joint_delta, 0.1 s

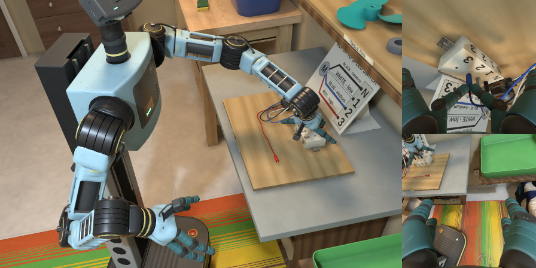R joints -22 20 65 142 -91 103 -109, 316 -366 216, 64 42 -64, 40 -90 -19, 112, tips 19 -66 131, 19 66 131, -19 66 131, -19 -66 131. L joints 78 12 -90 57 -126 95 -160, 608 173 77, 18 48 -86, -90 44 5, 112, tips 19 92 115, 19 -92 115, -19 -7 129, -19 9 131. Torso joints 699. Base. Camera 470 -852 947, -18 73 -66, 98 17 -8

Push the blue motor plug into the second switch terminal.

L497502501499502496498500i500500500m500507497r500491497 B500500500
